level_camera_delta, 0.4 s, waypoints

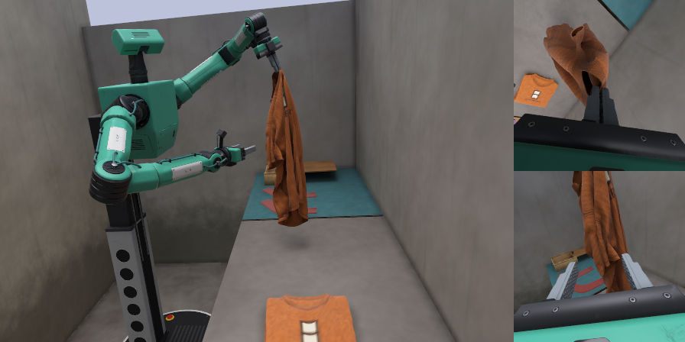R -72 318 1422, 59 0 81, 81 -1 -59, 67. L 88 33 1653, 38 92 -3, 87 -34 35, 3. Base. Camera 840, -2 28 96, 100 8 0

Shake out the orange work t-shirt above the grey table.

R504488507500500500497 L500499500489476500497 B500500500
